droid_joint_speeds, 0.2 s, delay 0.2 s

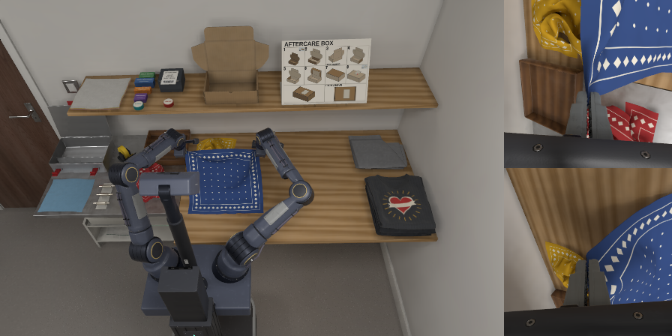R joints 48 47 84 80 -70 74 -58, 601 -275 1092, 46 15 -87, -89 9 -46, 2. L joints -18 31 5 80 -37 53 124, 604 104 1093, 47 -1 -88, -88 1 -47, 2. Torso joints 517. Base. Camera -703 -291 2449, 66 3 -75, 1 -100 -3

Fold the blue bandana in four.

[-0.02, 0.18, -0.13, 0.03, -0.15, -0.17, 0.02, 0.97, 0.06, 0.18, -0.05, 0.04, -0.06, -0.24, 0.06, 0.99, 0.006, 0.000, 0.000, 0.00]
